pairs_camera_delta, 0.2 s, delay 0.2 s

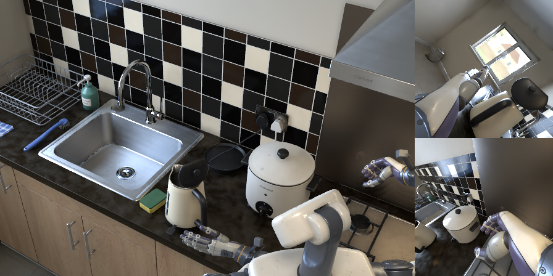R 499 125 1670, -70 45 55, 22 -60 77, 40, tips 15 19 124, 21 74 125, 4 74 125, -12 75 122, -28 77 110. L 6 291 1800, -39 -67 63, 91 -19 36, 32, tips 65 -96 79, 26 -138 103, 4 -148 107, -17 -141 102, -38 -117 92. Base. Camera 1479, 2 -79 -62

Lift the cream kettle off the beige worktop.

R: position x=+0 y=+0 z=+0 thumb thumb_x=+0 thumb_y=+0 thumb_z=+0 index index_x=+0 index_y=+0 index_z=+0 middle middle_x=+0 middle_y=+0 middle_z=+0 ring ring_x=+0 ring_y=+0 ring_z=+0 little little_x=+0 little_y=+0 little_z=+0 | L: position x=+0 y=+0 z=+0 grip=-32 thumb thumb_x=-3 thumb_y=-2 thumb_z=-1 index index_x=-2 index_y=+46 index_z=+8 middle middle_x=+0 middle_y=+41 middle_z=+11 ring ring_x=+2 ring_y=+31 ring_z=+11 little little_x=+2 little_y=+13 little_z=+3 | base forward=+0 left=+0 turn_left=+0.0
